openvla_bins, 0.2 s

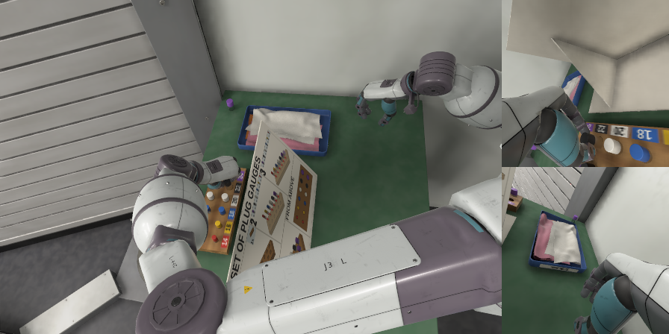R 384 -156 1053, 15 52 84, -74 -51 44, 36, tips 21 29 154, 30 86 154, 6 86 154. L -75 41 1031, 3 27 96, -85 51 -12, 5, tips 23 -40 153, 25 -75 155, 9 -56 79. Base. Camera 945, -14 -52 -84

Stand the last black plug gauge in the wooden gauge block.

128 128 128 128 128 128 78 128 128 128 128 128 128 128 128 128 128 129 130 128 128 128 0 128 128 128 128 128 128 128 128 128 128 128 128
